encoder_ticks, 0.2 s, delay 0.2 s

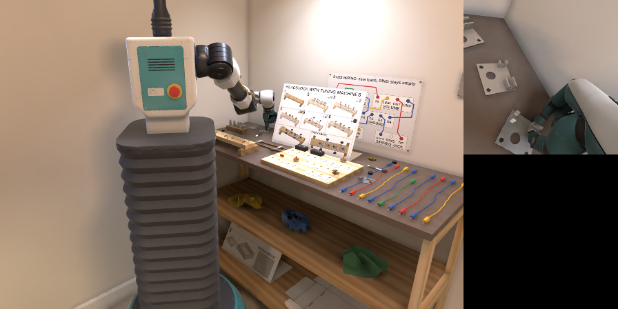R joints 47 22 41 11 -52 7, 629 -488 19, 0 0 -100, 93 -37 0, 2, tips 15 33 124, 16 58 125, 6 44 68, -10 40 60, -21 40 54. Torso joints 394. Base. Camera -1122 -130 510, 94 -8 -35, -9 -100 -2
2578,2302,2517,2175,1453,2125,2,15,33,124,16,58,125,6,44,68,-10,40,60,-21,40,54,394,0,0,2048

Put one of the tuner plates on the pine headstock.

2547,2311,2610,2193,1391,2123,0,16,44,120,18,47,122,6,44,64,-10,40,58,-21,41,52,394,0,0,2048
